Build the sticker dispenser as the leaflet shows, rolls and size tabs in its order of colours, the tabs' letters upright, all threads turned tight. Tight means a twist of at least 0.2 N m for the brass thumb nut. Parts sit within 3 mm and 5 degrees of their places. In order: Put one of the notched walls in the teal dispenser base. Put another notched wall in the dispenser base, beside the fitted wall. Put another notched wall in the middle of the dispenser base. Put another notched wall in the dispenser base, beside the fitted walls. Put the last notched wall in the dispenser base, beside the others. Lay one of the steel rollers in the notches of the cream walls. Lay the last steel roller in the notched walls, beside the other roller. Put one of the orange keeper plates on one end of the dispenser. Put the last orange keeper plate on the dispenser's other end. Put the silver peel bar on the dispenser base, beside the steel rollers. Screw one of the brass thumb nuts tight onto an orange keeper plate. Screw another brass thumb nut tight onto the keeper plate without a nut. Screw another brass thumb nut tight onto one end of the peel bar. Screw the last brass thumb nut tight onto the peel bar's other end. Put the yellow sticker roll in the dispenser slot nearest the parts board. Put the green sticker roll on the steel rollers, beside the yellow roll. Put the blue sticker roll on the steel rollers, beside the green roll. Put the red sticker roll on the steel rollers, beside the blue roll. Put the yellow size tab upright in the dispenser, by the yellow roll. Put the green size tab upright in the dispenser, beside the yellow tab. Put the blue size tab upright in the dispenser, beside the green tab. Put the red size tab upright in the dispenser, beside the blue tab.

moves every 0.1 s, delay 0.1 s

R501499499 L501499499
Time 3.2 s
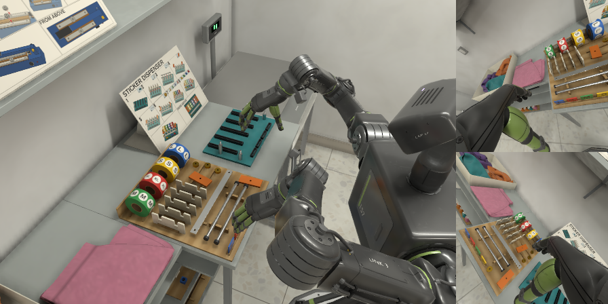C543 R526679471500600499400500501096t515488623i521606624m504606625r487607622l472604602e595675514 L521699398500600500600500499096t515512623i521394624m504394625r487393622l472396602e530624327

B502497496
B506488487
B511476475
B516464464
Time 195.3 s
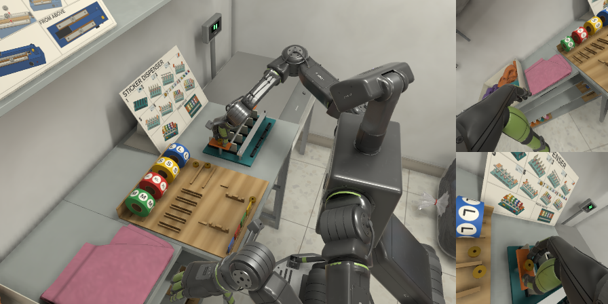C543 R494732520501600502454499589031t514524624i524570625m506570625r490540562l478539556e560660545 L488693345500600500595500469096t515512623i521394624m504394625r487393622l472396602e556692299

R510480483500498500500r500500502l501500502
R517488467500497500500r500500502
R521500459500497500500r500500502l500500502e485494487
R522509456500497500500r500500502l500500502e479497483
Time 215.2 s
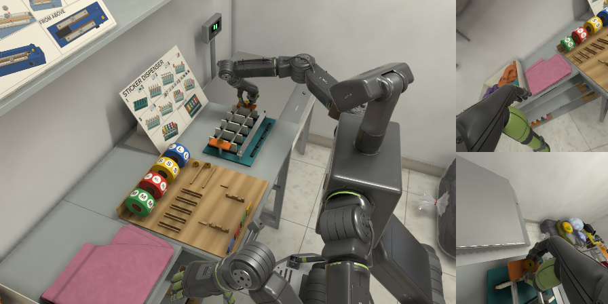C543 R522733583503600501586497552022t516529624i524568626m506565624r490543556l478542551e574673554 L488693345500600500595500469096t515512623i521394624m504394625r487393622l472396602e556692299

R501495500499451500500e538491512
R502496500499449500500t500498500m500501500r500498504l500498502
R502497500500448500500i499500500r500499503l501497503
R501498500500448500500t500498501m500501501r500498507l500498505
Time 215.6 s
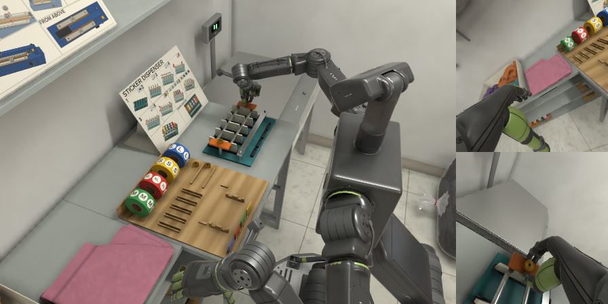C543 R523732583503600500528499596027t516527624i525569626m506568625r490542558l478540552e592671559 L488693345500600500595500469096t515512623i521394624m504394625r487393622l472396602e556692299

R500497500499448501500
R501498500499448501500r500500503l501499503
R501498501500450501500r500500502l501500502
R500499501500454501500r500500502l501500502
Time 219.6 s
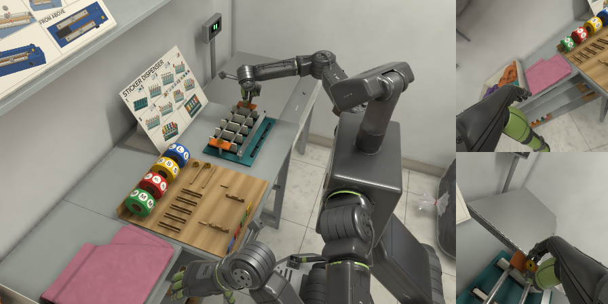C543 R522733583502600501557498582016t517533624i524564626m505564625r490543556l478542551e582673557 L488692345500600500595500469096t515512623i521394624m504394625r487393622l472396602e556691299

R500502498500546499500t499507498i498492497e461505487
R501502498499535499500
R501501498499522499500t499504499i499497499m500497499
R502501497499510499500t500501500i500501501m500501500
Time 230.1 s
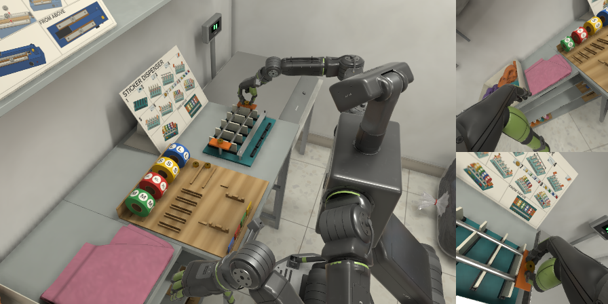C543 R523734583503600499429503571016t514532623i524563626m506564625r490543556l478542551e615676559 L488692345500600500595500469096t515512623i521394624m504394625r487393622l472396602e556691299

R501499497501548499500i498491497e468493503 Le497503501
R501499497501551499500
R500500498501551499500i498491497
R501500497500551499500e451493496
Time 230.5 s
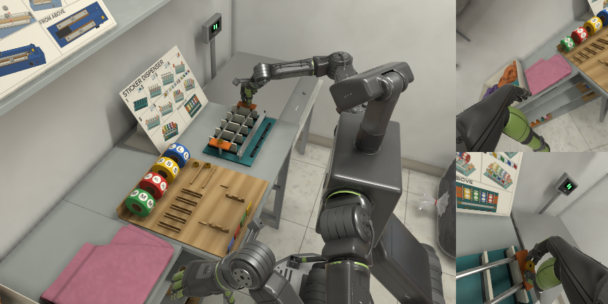C543 R523734584502600500487500599016t515532623i524563626m506564625r490543556l478542551e599674560 L488693345500600500595500469096t515512623i521394624m504394625r487393622l472396602e556692299

R501500497500552499500i498491497
R501501498500552499500i498491497
R501501498500551499500m501495499
R501501497500543499500m501496499
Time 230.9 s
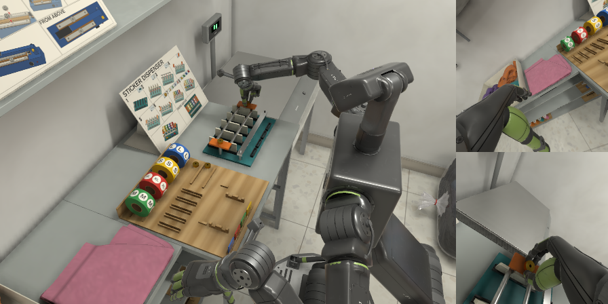C543 R522733584502600501560498580016t515531624i524563626m506563624r490543556l478542551e579674556 L488693345500600500595500469096t515512623i521394624m504394625r487393622l472396602e556692299

R501501497500533499500m500497499
R501501497500520499500t500503499i499496499m500499499
R501501497500508499500t499500500i500501500m499500500
R502500497499494500500t500498500i500503500m500503500
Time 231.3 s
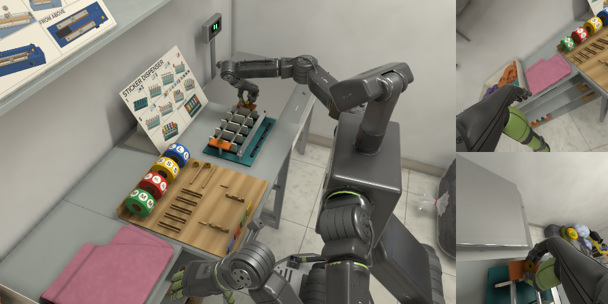C543 R522733584503600501587497549017t516531624i524563626m506563624r490543556l478542551e572675554 L488693345500600500595500469096t515512623i521394624m504394625r487393622l472396602e556692299

R502499498499481500500t500496500i500504500m500505500e514495506
R501497499500468500500t500496500i499503500
R501496499500456500500m500502500
R501497499499451500500t500499500i500501500
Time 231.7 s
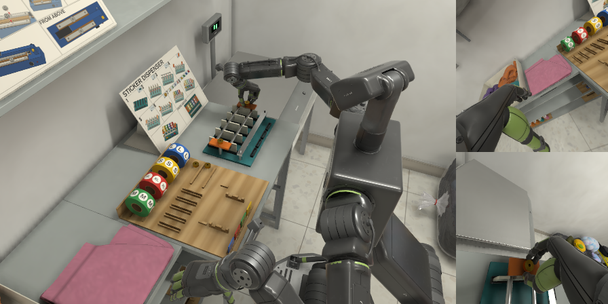C543 R523733583503600501557498582026t516526624i524568626m506568624r490543556l478542551e582673557 L488693345500600500595500469096t515512623i521394624m504394625r487393622l472396602e556691299

R501496500499450500500
R501496500500450501500
R501497500500450501500
R500498500500449501500i500502499r500499502l500499501
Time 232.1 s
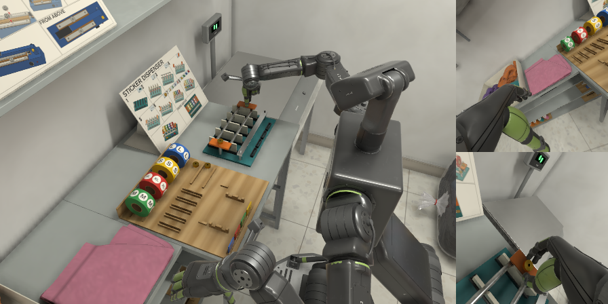C543 R523732583504600500493500600027t516526624i524568626m506567624r490543556l478542551e602674560 L488693345500600500595500469096t515512623i521394624m504394625r487393622l472396602e556691299

R500499500499450501500
R501499501499453501500i500501500l500500501
R500498501500457501500m500501500r500500501l501500501
R500498502500460501500l501500501
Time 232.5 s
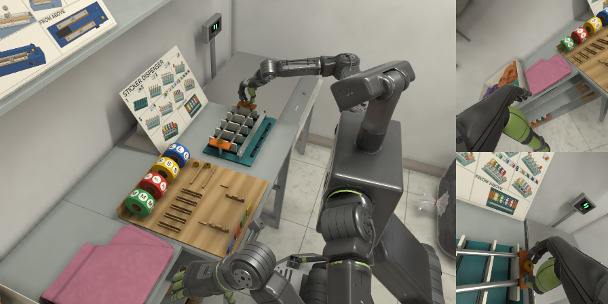C543 R523732583504600500427503569028t516526624i524570625m506568624r490542558l478541552e616676559 L488692345500600500595500469096t515512623i521394624m504394625r487393622l472396602e556691299

R499499502499462501500t500499501m500501501r500498503l501498503
R499499502499463501500r500498504l500499502
R499500502499463501500
R499500502500463500500t500499500r500499503l500500502
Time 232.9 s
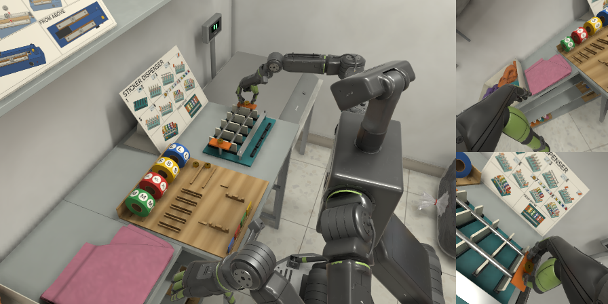C543 R523733583504600500401504517029t515525625i524570626m506569625r490540561l478540555e616676559 L488692345500600500595500469096t515512623i521394624m504394625r487393622l472396602e556691299

R500501501500463500500m500501500r500500502e478497503 Le500500499
R499502500500459500500i499500500r500500502
R499502501500455501500t500503500i499497500m500498500r500501503l501499504
R499504500499459500500t500505500i500494500m500495500
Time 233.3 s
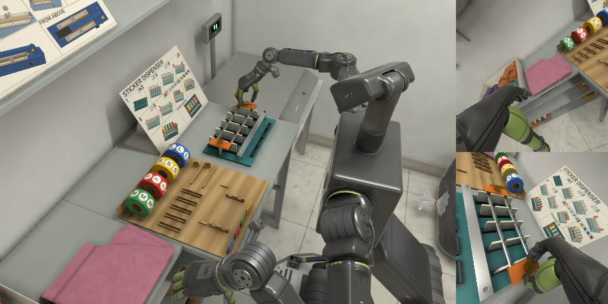C543 R523733584504600500410504457030t515524624i524570626m506569625r490540564l478540557e602675560 L488693345500600500595500469096t515512623i521394624m504394625r487393622l472396602e556691299

R499504500500468500500t500505500
R500502500500480500500t500505500i500494500m500495500
Rt500504500i500495500m500495500
R501499500500499500500t500502499i499498499m500499499
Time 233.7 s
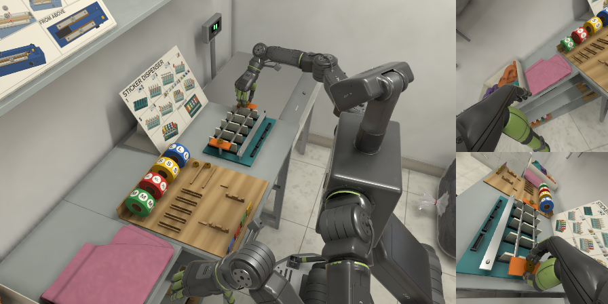C543 R523734584503600499434502425020t516529625i524564626m506564626r490541566l479539560e591677559 L488693345500600500595500469096t515512623i521394624m504394625r487393622l472396602e556691299

Rt500507497i499496498m500498498r500500498l500501498
Rt500510497i499495498m500497498r500500497l501500497
R500499500500508500500i499494498l501500497
R500498499501518500500m500496499r500500497l501500497
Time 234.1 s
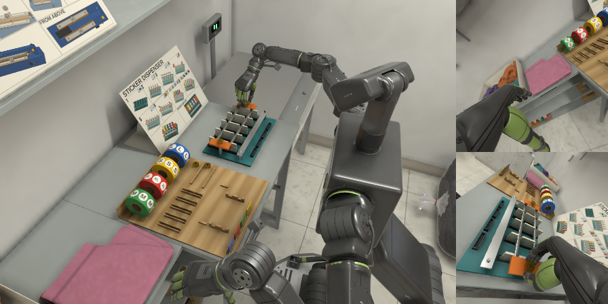C543 R523735584504600499433502426018t515531624i524564625m506563625r490541564l479539558e593677559 L488693345500600500595500469096t515512623i521394624m504394625r487393622l472396602e556691299

R501497499501530500500t501509498r500500497
R502497500500541500500t502510497i499494498m500495498r500500497l500500498
R501496499500544500500r500500497l500500498
R501496499501541501500l500500498
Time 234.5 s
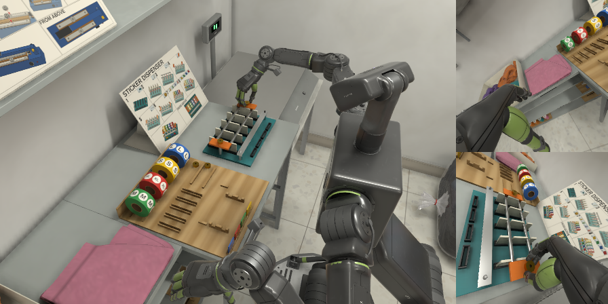C543 R523735584504600499406504467018t515531624i524564625m506564625r490540561l479539555e610676560 L488693345500600500595500469096t515512623i521394624m504394625r487393622l472396602e556691299

R501496498501538501500r500501497l500501498
R500497498500537501500
R500497499500537500500
R501498499500534500500t501508498m500492497r499501498l500501499
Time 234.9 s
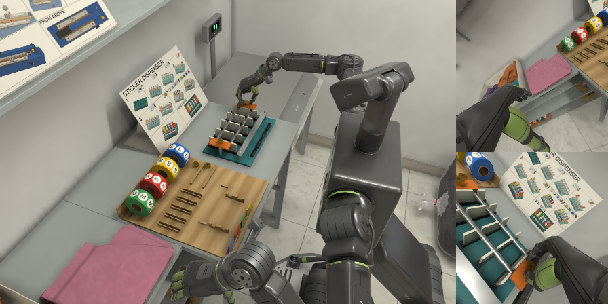C543 R523735583503600500403503525017t515532623i524563625m506565625r490541558l479540552e617677559 L488693345500600500595500469096t515512623i521394624m504394625r487393622l472396602e556691299

R500498498501530500500
R501498499501521500500
R501498499500510500500
hold
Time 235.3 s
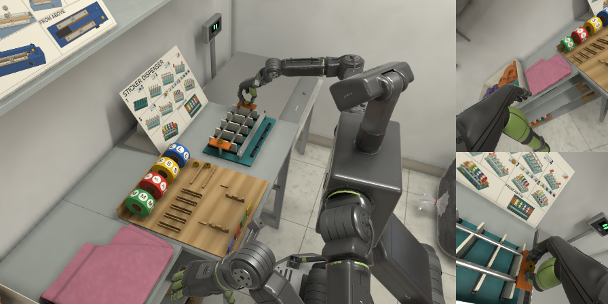C543 R523734583502600500420502560017t515532623i524563625m507565626r490542556l478541552e617677559 L488693345500600500595500469096t515512623i521394624m504394625r487393622l472396602e556691299

hold
R502498500500506499500
R502499500500513499500t503514496i499490498m499488495r500501500
R502499499500520499500t504524491i498485495m499483492
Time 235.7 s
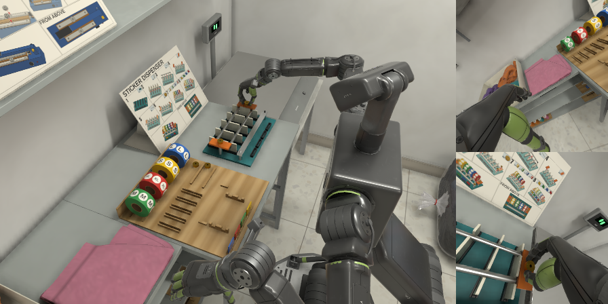C543 R523734583502600500426502568016t515533623i524563625m507565626r490542556l478541552e616677559 L488693345500600500595500469096t515512623i521394624m504394625r487393622l472396602e556691299

R503499499500526499500t504524490
R503500499500528499500
R503500498500529498500l500501499
R503500498500529498500t503523491m498483492r500501499
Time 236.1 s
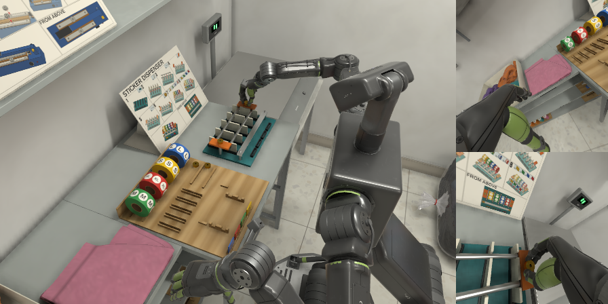C543 R523734583502600500454501589015t516534623i525563625m507565625r490543557l478541552e609676560 L488693345500600500595500469096t515512623i521394624m504394625r487393622l472396602e556691299

R503500498500528498500i496485494
R503500498500523498500
R503500499500517498500
R503500499500510499500
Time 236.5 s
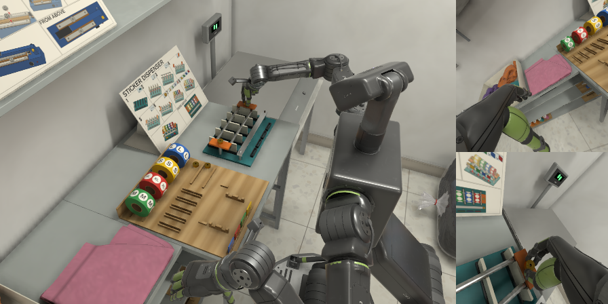C543 R523734583502600501490500599013t516535623i525563625m504563625r490543556l478542551e601676560 L488693345500600500595500469096t515512623i521394624m504394625r487393622l472396602e556691299

R504500499
hold
Ri496483494
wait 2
R503500499499507498500t505526488i496481492m501484492e493497499
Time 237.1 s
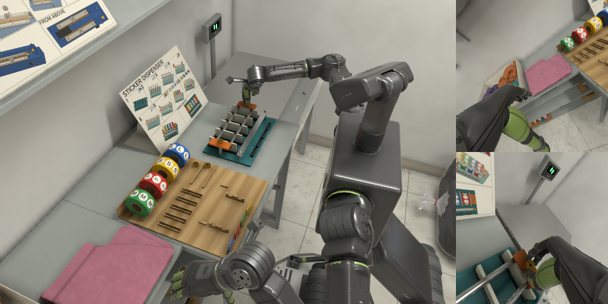C543 R523734583502600501495499600013t515535623i525563625m504563625r490543556l478542551e600677560 L488693345500600500595500469096t515512623i521394624m504394625r487393622l472396602e556691299

R503501498499514498500t505528487i495480492m501483492
R503501498500521498500i495480492
R503501498500527498500
R503501497499529499500e473499496 Le499500500
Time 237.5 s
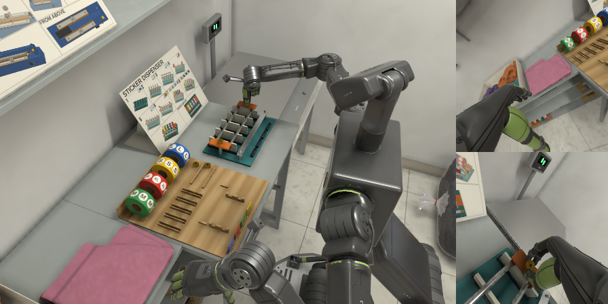C543 R522734583502600501524498597013t514535623i525563625m506563625r490543556l478542551e592676559 L488693345500600500595500469096t515512623i521394624m504394625r487393622l472396602e557691299

R504501497499529499500
R504501497499524498500
R504501497499517498500
R505501496499510498500t510528487
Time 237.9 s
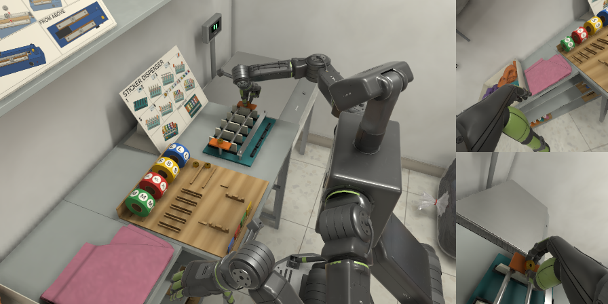C543 R522734583501600501553498585013t512535623i525562625m506564625r490543556l478542551e583676558 L488693345500600500595500469096t515512623i521394624m504394625r487393622l472396602e557691299

R505501496
hold
hold
R505501496499505498500
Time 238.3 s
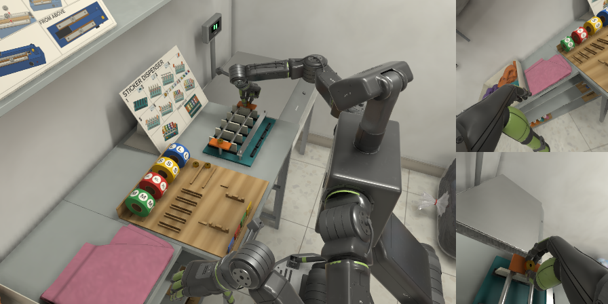C543 R522734583502600502558498582013t512535623i526562625m506564625r490543556l478542551e583676557 L488693345500600500595500469096t515512623i521394624m504394625r487393622l472396602e557691299

R505501496499509498500t511528487i495480492m499481491
R504501496499513499500
R504501496499516499500
R504501496499515498500t512529487
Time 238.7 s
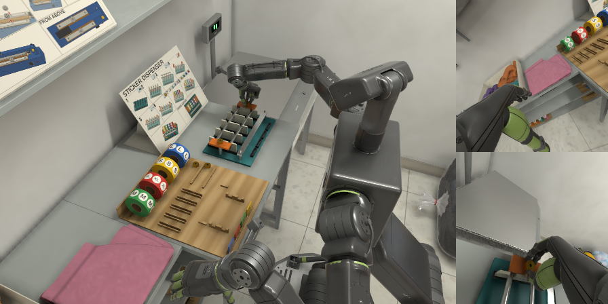C543 R522733583501600502568498573013t512534623i526562625m507564625r490543556l478542551e579677556 L488693345500600500595500469096t515512623i521394624m504394625r487393622l472396602e557691299

R504501496498511498500
R504501495498507499500t513529486
hold
hold
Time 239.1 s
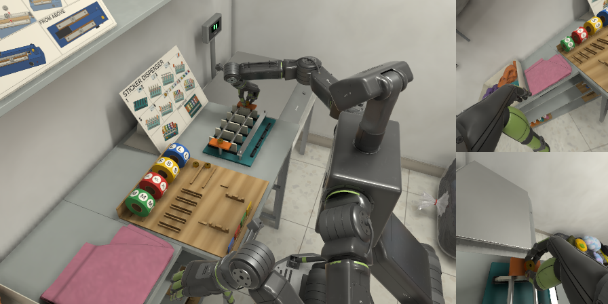C543 R522733583501600502577498564013t512534623i527562625m507564625r490543556l478542551e577677556 L488693345500600500595500469096t515512623i521394624m504394625r487393622l472396602e557691299

R504501495499501498500t514529486
hold
hold
R504501496t508516495i496489497m499490496
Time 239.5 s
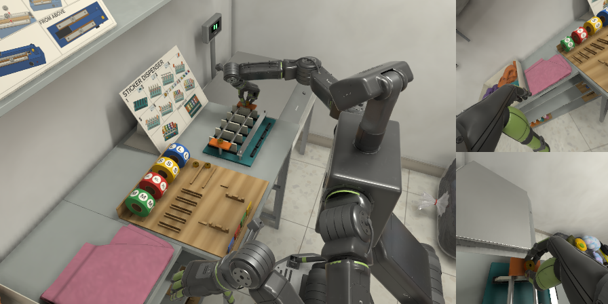C543 R522733583502600502577497564013t514534623i527562625m507564625r490543556l478542551e577677555 L488693345500600500595500469096t515512623i521394624m504394625r487393622l472396602e557691299

Rt499500500i500499500m500499500
Rt499498500i500502500m500502500
Rt500496500i500504500m500504500
Rt500492500i499505499m500508500r500499502l500499501
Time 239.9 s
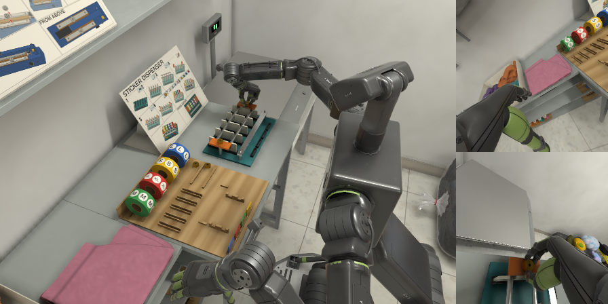C543 R523734583503600501577497564019t513532623i528566626m507565625r490543556l478542551e577677555 L488693345500600500595500469096t515512623i521394624m504394625r487393622l472396602e557691299

Rt501492500i499505499m499504500r500498505l501497503
Ri497504499r500499504l500499504
Rt502498500i497501500r500498506l500499503
R501493499t501499501m500500501r500499505l501499506
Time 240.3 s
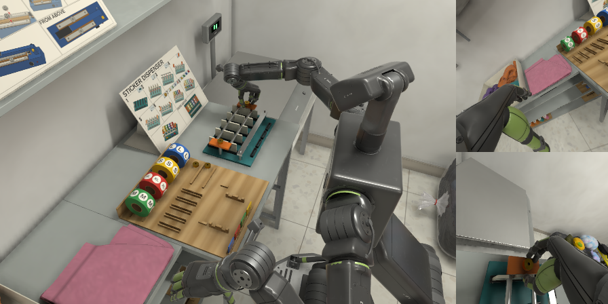C543 R523734582503600501577497563031t514524624i524571625m506570625r490541562l478540555e576678555 L488693345500600500595500469096t515512623i521394624m504394625r487393622l472396602e557691299

R501483499e501489500 Le500499500
R496476491500497500500m500501500r500500502e499482499
R489476477500493500500r500500502e493476496
R483483464500490500500e488474493
